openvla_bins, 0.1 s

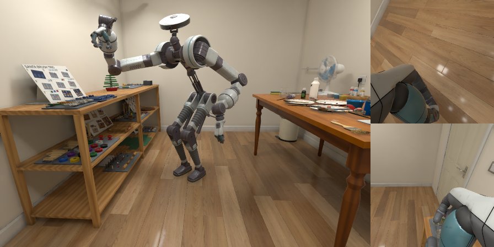R -534 -490 1244, 34 94 5, -53 24 -81, 19, tips 24 30 133, 25 85 135, 9 54 92. L 293 134 1473, 43 74 52, 31 -66 69, 0, tips 22 -47 153, 25 -67 154, 9 -55 79. Base. Camera 1020, -2 -96 -27

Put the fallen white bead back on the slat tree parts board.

128 128 128 128 128 128 41 128 128 128 128 128 128 128 128 128 128 128 128 128 128 128 0 128 128 128 128 128 128 128 128 128 127 128 127
